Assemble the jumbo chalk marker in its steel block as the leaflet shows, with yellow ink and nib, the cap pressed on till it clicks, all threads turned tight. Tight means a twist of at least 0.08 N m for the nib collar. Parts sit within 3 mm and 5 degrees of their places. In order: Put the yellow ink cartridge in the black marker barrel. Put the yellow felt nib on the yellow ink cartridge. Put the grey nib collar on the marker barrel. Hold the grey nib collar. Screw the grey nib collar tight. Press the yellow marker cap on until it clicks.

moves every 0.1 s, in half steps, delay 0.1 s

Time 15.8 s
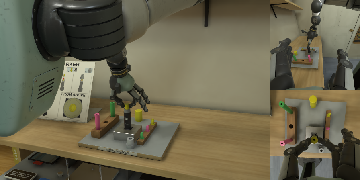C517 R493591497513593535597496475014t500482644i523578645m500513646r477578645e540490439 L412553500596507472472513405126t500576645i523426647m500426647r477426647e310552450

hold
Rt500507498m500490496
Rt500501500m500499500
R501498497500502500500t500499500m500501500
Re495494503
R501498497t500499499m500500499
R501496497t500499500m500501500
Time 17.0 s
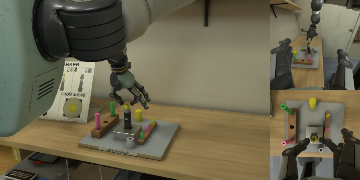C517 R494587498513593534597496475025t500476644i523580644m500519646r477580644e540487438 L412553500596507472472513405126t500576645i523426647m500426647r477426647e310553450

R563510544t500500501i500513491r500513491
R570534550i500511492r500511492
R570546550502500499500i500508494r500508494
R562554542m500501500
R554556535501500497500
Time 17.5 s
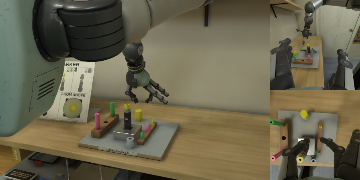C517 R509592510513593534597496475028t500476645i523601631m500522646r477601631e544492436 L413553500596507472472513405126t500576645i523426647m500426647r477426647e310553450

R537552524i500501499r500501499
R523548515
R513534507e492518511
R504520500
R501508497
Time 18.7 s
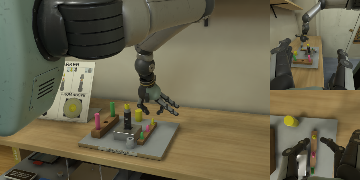C517 R519607517514593534597495475029t500476645i523601630m500523646r477601630e543501438 L412553500596507472472513405126t500576645i523426647m500426647r477426647e310552450

R499540498t500505499i500501499m500494498r500501499e495534507
R501534497t500501500m500498500e498536505
R501522497i500502498r500502498e499528503
R501510497e500520500
Re500510500
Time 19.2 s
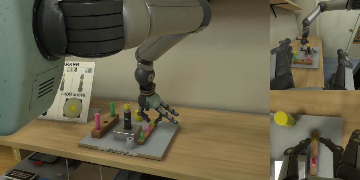C517 R519616517514593534597495475020t500480645i523601631m500518647r477601631e543508440 L413553500596507472472513405126t500576645i523426647m500426647r477426647e310552450

hold
hold
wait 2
Rt500504500i500502498m500495500r500502498
Rt500505500m500494500
Rt500505500m500494499
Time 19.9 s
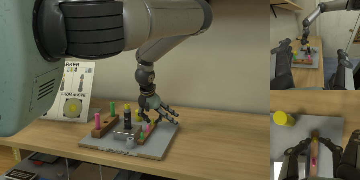C517 R519617517514593534597495475017t500482645i523601631m500516647r477601631e543509439 L412553500596507472472513405126t500576645i523426647m500426647r477426647e310553450

Rt500505500i500502498m500494499r500502498
Rt500505500m500494500
Rt500502499m500497499
Rt500505498i500501499m500491496r500501499
Rt500509496i500498502m500486493r500497502
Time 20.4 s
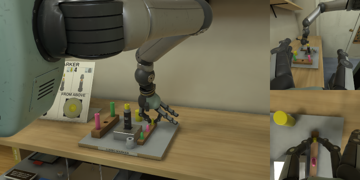C517 R519616517514593534597495475008t500486645i523600632m500511647r477600632e543509439 L412553500596507472472513405126t500576645i523426647m500426647r477426647e310553450

R501494497t500510495i500494504m500484492r500494505
R499484498t500511495i500493505r500494505
R495468496i500494505r500496503
R490454489t500510496i500493504r500496503 L500498496
R478438480i500493504
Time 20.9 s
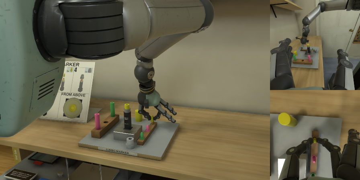C517 R518612517514593534597495475005t500487644i523592638m500510646r477592638e544507439 L413553500596507472472513405126t500576645i523426647m500426647r477426647e310553450

R465428471500502500500i500494504
R456420462i500493504
R451422457500502500500e493452499
R448422455500502500500i500497501r500499501
R445424454i500497501
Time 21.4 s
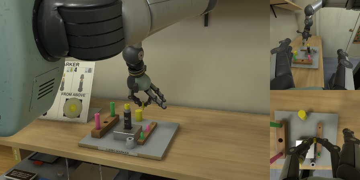C517 R507592508514593535596495474005t500487644i523582644m500510646r477590640e545496436 L412553500596507472472513405126t500576645i523426647m500426647r477426647e310553450

R446434456497502499500
R450444458i500497501
R457466464500502500500e479468508
R466488468500502500500e474468511
R478504480e477478512
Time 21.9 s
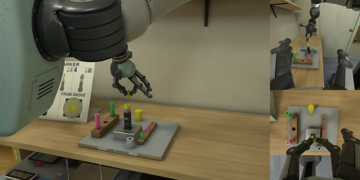C517 R494578497515593535596495472005t500487644i523578645m500510646r477588640e541485437 L412553500596507472472513405126t500576645i523426647m500426647r477426647e310552450

R490512489
R498512496
R503508496
hold
hold
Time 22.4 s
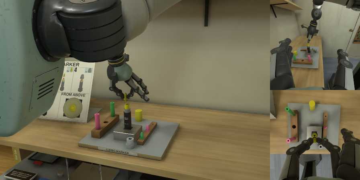C517 R492581496515593534596494472005t500487644i523578645m500510646r477588640e538483438 L412553500596507472472513405126t500576645i523426647m500426647r477426647e310553450

hold
R503500505
R505504511
R505508509
R505508504
R503506501
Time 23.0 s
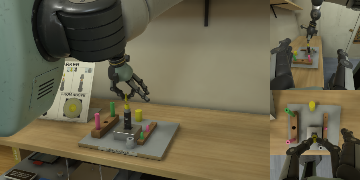C517 R492582498515593534596495472005t500487644i523578645m500510646r477588640e538484439 L412553500596507472472513405126t500576645i523426647m500426647r477426647e310553450

R501506497
R500506496
R501506497
R501508497
R501510497
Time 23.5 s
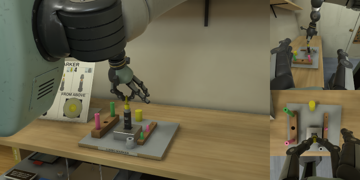C517 R492584498515593534596494472005t500487644i523578645m500510646r477588640e538485439 L412553500596507472472513405126t500576645i523426647m500426647r477426647e310553450

R501510497
R501506497
R501502497
hold
hold
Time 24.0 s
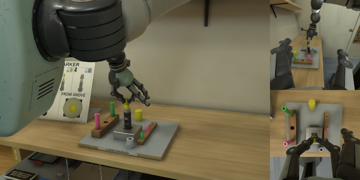C517 R492586498515593534596494472005t500487644i523578645m500510646r477588640e538487440 L412553500596507472472513405126t500576645i523426647m500426647r477426647e310553450

R501498497502502499500t500507497m500489495
Rt500502499m500496499
Rt500499500m500501500
hold
Rt500499500
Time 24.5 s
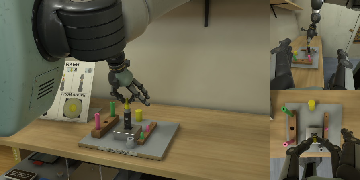C517 R492586498516592535596494471008t500486644i523578645m500511646r477588640e538487440 L412553500596507472472513405126t500576645i523426647m500426647r477426647e310553450

R501496497500502500500t500499500m500500499
R501488497500500500500t500497500m500502500
R501478497t500493500i500508496m500508500r500505497
R501464497t500489500i500514493m500512500r500507495
R502456495498500501500t500488500i500514492m500513500r500509493
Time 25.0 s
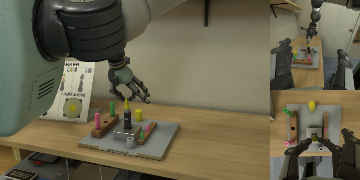C517 R492583498516592535596494471017t500481645i523582643m500516646r477591639e538486440 L412553500596507472472513405126t500576645i523426647m500426647r477426647e310553450

R503468485495500503500t500491500i500513491
R504490473491500505500i500512491r500507494
R506520459488500506500r500507494
R508546449482500509500i500505496m500501500r500507494
R509566442478500509500i500502498r500504496
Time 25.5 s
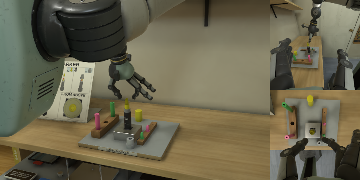C517 R493581491512595527596496472039t500471645i523601631m500527646r477599633e541484436 L412553500596507472472513405126t500576645i523426647m500426647r477426647e310553450

R509574442476502510500r500503497e517538498
R508574449477502512500i500501499e512542501
R506570459479500511500e510542502
R505562470484500508500
R502548481488500506500
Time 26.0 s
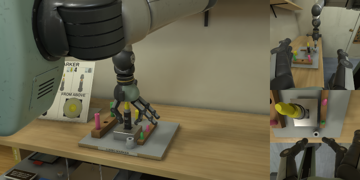C517 R494601478503600506596499472039t500471645i523602629m500527646r477603629e545494435 L412553500596507472472513405126t500576645i523426647m500426647r477426647e310552450

R502532490491500505500
R502520495495500503500
R501510497
hold
R501498497500500500500
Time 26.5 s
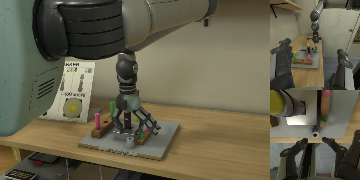C517 R495608476500600500596500471039t500471645i523602629m500527646r477603629e545500436 L412553500596507472472513405126t500576645i523426647m500426647r477426647e310552450

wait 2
R502508499
R503520501
R503532501
R502536499500500500500
R501530497
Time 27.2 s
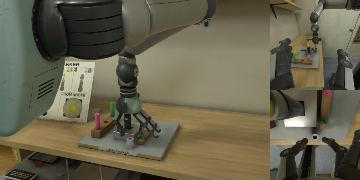C517 R495612477500600500596500471039t500471645i523602629m500527646r477603629e545502437 L412553500596507472472513405126t500576645i523426647m500426647r477426647e310552450

R501520497
R501510497
hold
hold
hold
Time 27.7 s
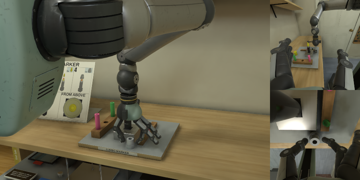C517 R495618477500600500596500471039t500471645i523602629m500527646r477603629e544505438 L412553500596507472472513405126t500576645i523426647m500426647r477426647e310552450

Rt500503500m500497500
Rt500504500m500496500
Rt500504500m500496500
Rt500504500m500496500
Rt500504500m500496500
Rt500504500m500496500
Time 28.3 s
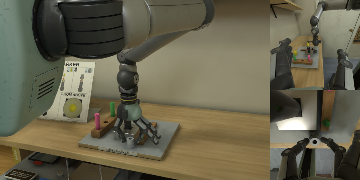C517 R495618477500600500596500471030t500475645i523602629m500523646r477603629e544505438 L412553500596507472472513405126t500576645i523426647m500426647r477426647e310552450

Rt500504500m500496500
Rt500504500m500496500
Rt500501500m500498500
Rt500505498i500497503m500491497r500497503
Rt500510496i500494505m500483493r500494505
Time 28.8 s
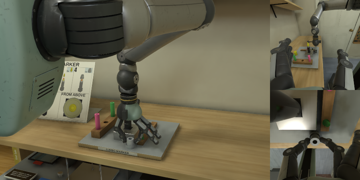C517 R495618477500600500596500471024t500478645i523602629m500520647r477603629e544505438 L412553500596507472472513405126t500576645i523426647m500426647r477426647e310552450

Rt500512496i500494505m500481493r500494505
R501492497t500512496i500494505r500494505
R501480497i500494505m500482493r500494505
R500458500i500493505r500493505
R498432501500496500500i500493505r500493505
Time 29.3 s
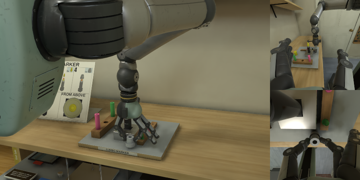C517 R495615476500600500596500471021t500479644i523594637m500518646r477594636e544504438 L412553500596507472472513405126t500576645i523426647m500426647r477426647e310552450

R499410507500492500500e500444491
R498398519500490500500i500496503r500495503
R498394530500488500500
R496396540498486501500i500499500r500498501
R495402547497486499500i500501499r500498501
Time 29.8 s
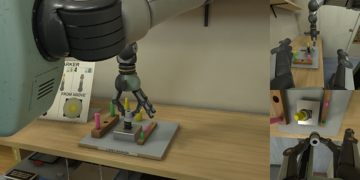C517 R495589482500600501598500480021t500479644i523587641m500518646r477586642e545490435 L412553500596507472472513405126t500576645i523426647m500426647r477426647e310553450

R493410553499488498500e458438515
R492424556500490500500r500497501e451436514
R494448550500490500500e456458516
R497476538500492500500r500497501
R500512522500496500500r500496502
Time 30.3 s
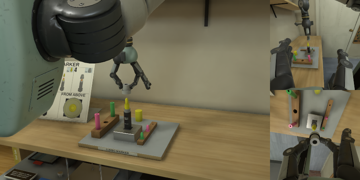C517 R493570496500600500600500491021t500479644i523584643m500518646r477582643e535476438 L412553500596507472472513405126t500576645i523426647m500426647r477426647e310553450

R503532510
R503530501502498499500
R501518497
hold
hold
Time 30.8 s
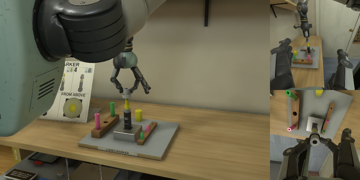C517 R493576499500600500600500492021t500479644i523584643m500518646r477579645e533478441 L412553500596507472472513405126t500576645i523426647m500426647r477426647e310553450

hold
hold
R501510497
R501520497
R503526496
R501526497501500502500
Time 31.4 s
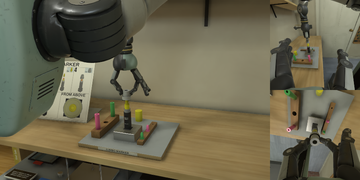C517 R493578498501600500600499492021t500479644i523584643m500518646r477579645e533480441 L412553500596507472472513405126t500576645i523426647m500426647r477426647e310553450

R501528497
R501526497
R501522497
R501516497
R501508497
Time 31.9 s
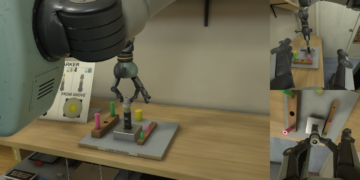C517 R493585499500600500600500492021t500479644i523584643m500518646r477579645e533484443 L412553500596507472472513405126t500576645i523426647m500426647r477426647e310553450

R500506496
R500508496
R501510497
R504510498
R503510496
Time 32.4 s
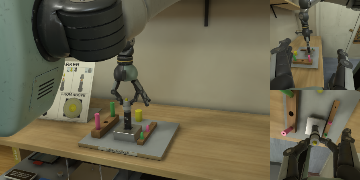C517 R492588498500600500600500492021t500479644i523584643m500518646r477579645e533485443 L412553500596507472472513405126t500576645i523426647m500426647r477426647e310553450

R501504497
hold
hold
R503502496500530500500
R501502497500560500500
R500502496500582500500
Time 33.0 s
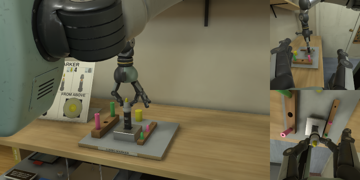C517 R493589499500600500599500484021t500479644i523584643m500518646r477579645e534487444 L412553500596507472472513405126t500576645i523426647m500426647r477426647e310553450

R500502496500594500500
R503502496499602498500e502518504
R500502496499604498500
R498502496500602500500e497506504
R501502497500602500500
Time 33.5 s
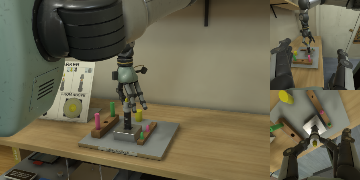C517 R492589498500600500552500414021t500479644i523584643m500518646r477579645e535492444 L412553500596507472472513405126t500576645i523426647m500426647r477426647e310553450

R501502497500602500500e499508503
R501502497500602500500e495496503
R501500497499602498500
R501500497499602498500e497506504
R501502497500604500500e494502505
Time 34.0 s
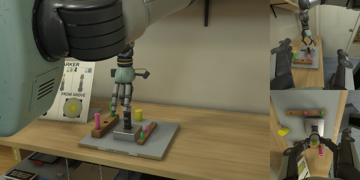C517 R492589498500600500460500408021t500479644i523584643m500518646r477579645e535492444 L412553500596507472472513405126t500576645i523426647m500426647r477426647e310553450

R501502497500600500500
R501500497500602500500e495496503
R501500497500602500500
R499500498500604500500e496506505
R502502499500602500500e492500506
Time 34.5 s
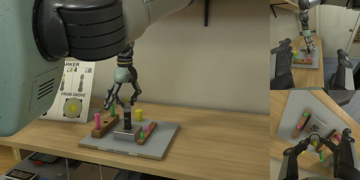C517 R492589499500600500402500480021t500479644i523584643m500518646r477579645e535492444 L412553500596507472472513405126t500576645i523426647m500426647r477426647e310553450

R502500499500600500500
R501500497500600500500e494504505
R501502497500602500500e493496504
R501500497500602500500
R501500497500600500500e496504505
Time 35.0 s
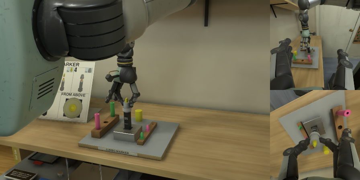C517 R492589499500600500428500569021t500479644i523584643m500518646r477579645e535492444 L412553500596507472472513405126t500576645i523426647m500426647r477426647e310552450

R504500498499600498500e494502505
R501500497499602498500
R501500497502598499500e503516501
R503500496502582499500e496498502
R503500496500560500500e495494503
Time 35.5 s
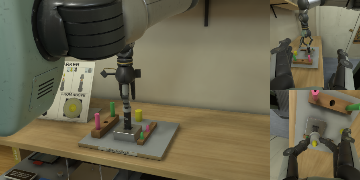C517 R493589499500600500514500599021t500479644i523584643m500518646r477579645e536494444 L412553500596507472472513405126t500576645i523426647m500426647r477426647e310553450

R501500497500532500500
hold
hold
Rt500509497i500504498m500487496r500499500
R501500497500500500500t500503499i500501499m500495499
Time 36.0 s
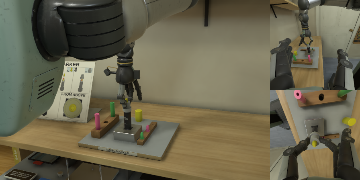C517 R493590499500600500541500591021t500479644i523584643m500518646r477579645e535493444 L412553500596507472472513405126t500576645i523426647m500426647r477426647e310552450

Rt500499500i500499500m500501500r500501500
R501500497500494500500r500501500
R501500497500470500500t500499500
R501498497501442502500t500499500i500501500m500500499e492486502
R501498497501418502500t500497500i500504498m500503500r500504498
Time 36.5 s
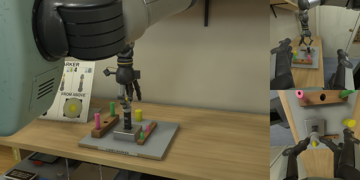C517 R493590499500600500533500594025t500478644i523583643m500520646r477579645e535493444 L412553500596507472472513405126t500576645i523426647m500426647r477426647e310552450

R501498497500404500500t500496500m500505500
R499498498500400500500m500504500e487480505
R501498497501398502500i500507495r500510494
R501496497501398502500i500512492m500501500r500513492e487476502
R502498495500400500500i500510493m500501501r500513491
